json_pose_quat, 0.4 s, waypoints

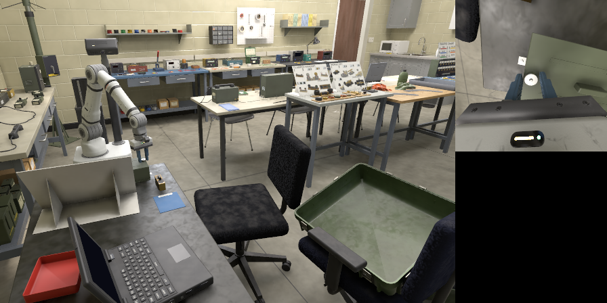R 453 269 789, -1 -1 -100, 36 -93 0, 32. Base. Camera 1983 175 1448, -86 34 -39, 37 93 -1
{"arm": {"position": [0.453, 0.269, 0.789], "rotation": [0.003, 0.983, 0.186, -0.005], "gripper": 0.032}, "base": [0.000, 0.000, 0.000]}

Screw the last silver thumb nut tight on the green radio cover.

{"arm": {"position": [0.454, 0.269, 0.790], "rotation": [0.002, 0.983, 0.184, -0.005], "gripper": 0.000}}
